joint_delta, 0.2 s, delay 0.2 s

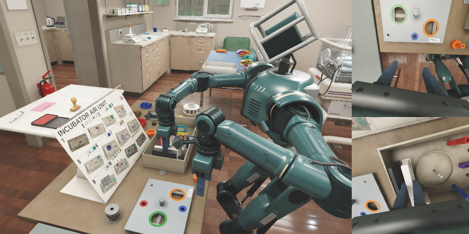R joints 89 -11 -90 58 89 -89 78, 476 125 86, 0 1 -100, -15 -99 -1, 13. L joints 100 89 -87 123 -83 101 -166, 327 392 155, 0 0 -100, -34 -94 0, 60. Torso joints 373. Base. Camera 374 902 630, 7 -89 -45, -100 -9 2

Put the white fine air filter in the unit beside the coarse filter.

R501500501500500498500510 L500500500500500501500500 B500500500
